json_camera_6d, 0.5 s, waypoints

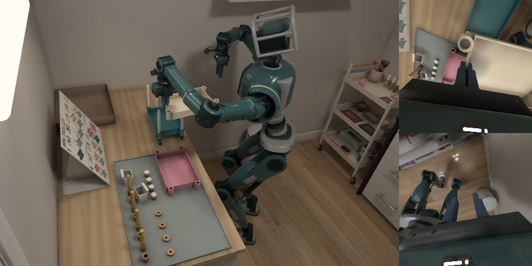R 112 -342 1799, -8 79 61, -25 -61 75, 34. L -155 -121 1411, -7 78 62, 87 -25 42, 3. Base. Camera 1049, 7 -79 -61
{"right": {"position": [0.112, -0.342, 1.799], "rotation": [-0.964, 0.098, -0.246, -0.254, -0.610, 0.751], "gripper": 0.034}, "left": {"position": [-0.155, -0.121, 1.411], "rotation": [-0.480, -0.569, 0.667, 0.874, -0.247, 0.418], "gripper": 0.003}, "base": [0.000, 0.000, 0.000]}

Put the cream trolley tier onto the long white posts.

{"right": {"position": [0.113, -0.342, 1.799], "rotation": [-0.964, 0.098, -0.246, -0.254, -0.610, 0.751], "gripper": 0.034}, "left": {"position": [-0.160, -0.152, 1.444], "rotation": [-0.877, -0.341, 0.339, 0.477, -0.525, 0.705], "gripper": 0.000}, "base": [0.000, 0.000, 0.000]}
